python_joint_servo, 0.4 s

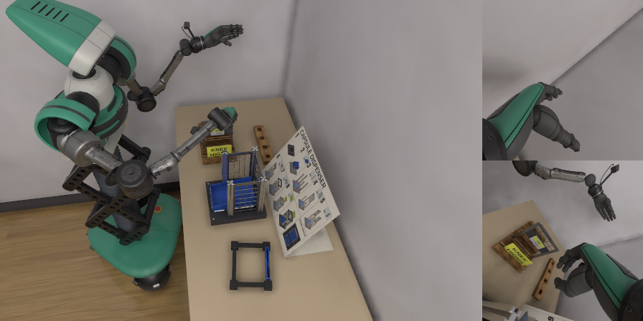R joints 84 34 -74 87 109 -59 -69, 525 17 267, 34 23 -91, -33 94 11, 18, tips 15 31 124, 24 64 125, 6 63 125, -10 41 66, -22 39 60. L joints 10 13 29 132 15 -42 85, 501 418 440, 94 -32 10, -30 -94 -17, 96, tips 15 12 123, 21 -106 124, 4 -106 125, -13 -107 122, -28 -104 102. Torso joints 317. Base. Camera 634 -971 1209, -4 66 -75, 100 9 3
right.servo_j([1.469, 0.585, -1.300, 1.523, 1.910, -1.034, -1.209])
right.gripper.move(0.018)
right.move_thumb(0.015, 0.031, 0.124)
right.move_index(0.024, 0.064, 0.125)
right.move_middle(0.006, 0.063, 0.125)
right.move_ring(-0.010, 0.041, 0.066)
right.move_little(-0.022, 0.039, 0.060)
left.servo_j([0.169, 0.234, 0.507, 2.296, 0.265, -0.740, 1.487])
left.gripper.move(0.096)
left.move_thumb(0.015, 0.012, 0.123)
left.move_index(0.021, -0.106, 0.124)
left.move_middle(0.004, -0.106, 0.125)
left.move_ring(-0.013, -0.107, 0.122)
left.move_little(-0.028, -0.104, 0.102)
torso.move(0.317)
base.move(0.000, 0.000, 0.000)

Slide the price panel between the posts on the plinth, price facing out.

right.servo_j([1.530, 0.454, -1.390, 1.653, 1.737, -0.904, -0.881])
right.move_ring(-0.010, 0.041, 0.067)
right.move_little(-0.021, 0.039, 0.060)
